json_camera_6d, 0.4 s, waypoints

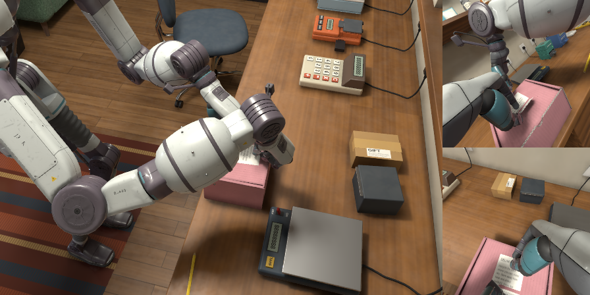R 113 18 1142, -38 21 90, 84 50 24, 0, tips 21 46 153, 25 67 154, 9 54 93. L 28 -25 1167, 18 76 63, -75 -31 59, 4, tips 21 -41 154, 24 -75 155, 9 -55 93. Base. Camera 1743, 0 -66 -75
{"right": {"position": [0.113, 0.018, 1.142], "rotation": [0.400, -0.843, 0.359, 0.836, 0.496, 0.235], "gripper": 0.000, "thumb": [0.021, 0.046, 0.153], "index": [0.025, 0.067, 0.154], "middle": [0.009, 0.054, 0.093]}, "left": {"position": [0.028, -0.025, 1.167], "rotation": [-0.640, 0.577, -0.508, -0.746, -0.307, 0.591], "gripper": 0.004, "thumb": [0.021, -0.041, 0.154], "index": [0.024, -0.075, 0.155], "middle": [0.009, -0.055, 0.093]}, "base": [0.000, 0.000, 0.000]}

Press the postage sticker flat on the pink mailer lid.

{"right": {"position": [0.112, 0.021, 1.146], "rotation": [0.402, -0.841, 0.362, 0.833, 0.500, 0.238], "gripper": 0.001, "thumb": [0.022, 0.046, 0.153], "index": [0.023, 0.081, 0.157], "middle": [0.009, 0.054, 0.093]}, "left": {"position": [0.024, -0.027, 1.168], "rotation": [-0.640, 0.577, -0.508, -0.746, -0.307, 0.591], "gripper": 0.004, "thumb": [0.021, -0.041, 0.153], "index": [0.023, -0.075, 0.155], "middle": [0.009, -0.054, 0.092]}, "base": [0.000, 0.000, 0.000]}
